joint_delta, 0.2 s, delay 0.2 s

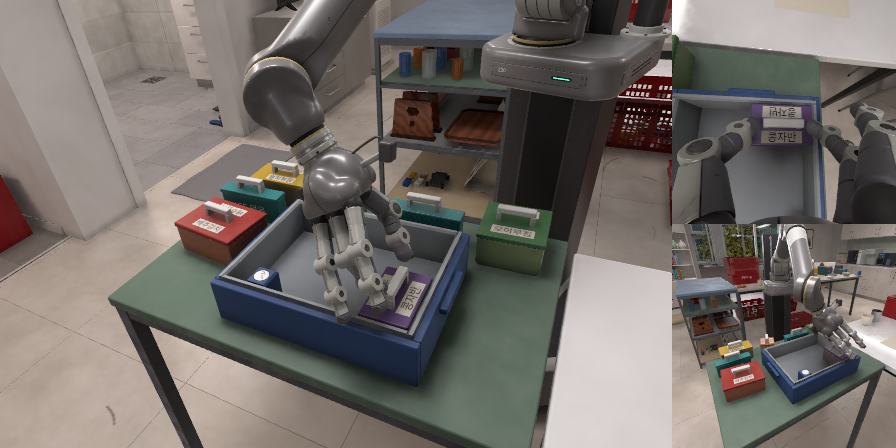R joints 2 56 -3 71 18 81 -66, 717 116 877, -9 58 -81, 95 28 10, 63, tips 0 -45 176, 30 95 176, 0 41 178, -30 95 176. Torso joints 739. Camera 1092 444 1287, -55 -62 -56, -71 70 -9

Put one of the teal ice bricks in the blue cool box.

R541418465606567454538532t500485500i500519489m500517500r500519489 T501
